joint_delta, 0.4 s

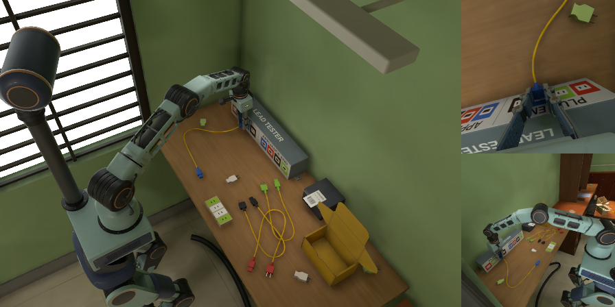R joints -21 66 1 48 -3 60 25, 689 248 60, 11 0 -99, 3 100 0, 25. Torso joints 360. Base. Camera -63 -806 1378, 35 54 -76, 85 -53 1

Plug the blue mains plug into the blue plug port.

R502515492465493490503475 B500500500
